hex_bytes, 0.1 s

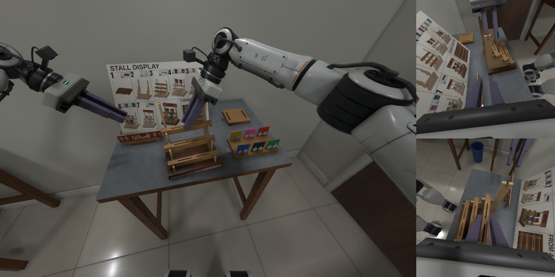R -76 299 390, -48 86 -15, -30 0 95, 25. L -297 276 395, 69 70 15, 21 0 -98, 20. Base. Head 1 44. Camera 1248, 0 69 72, 100 0 0

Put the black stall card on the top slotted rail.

8487FD76778682589ACDA800800800800800800D8B800800800800800
